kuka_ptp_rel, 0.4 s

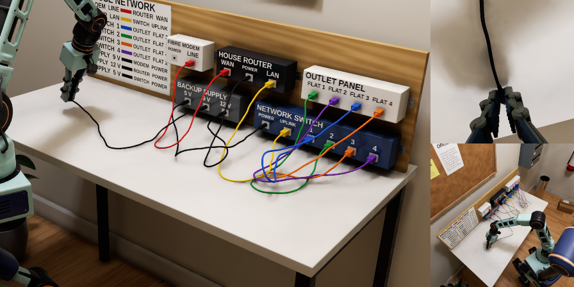R joints -27 25 12 106 28 43 -90, 374 393 861, -12 42 -90, -96 -29 0, 10. Torso joints 229. Base. Camera -233 -1287 1492, 52 75 -41, 83 -55 4

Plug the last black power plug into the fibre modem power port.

PTP_REL {A1 0.93, A2 -8.03, A3 -3.59, A4 3.18, A5 0.73, A6 0.02, A7 11.53}
GRIP(0.0)
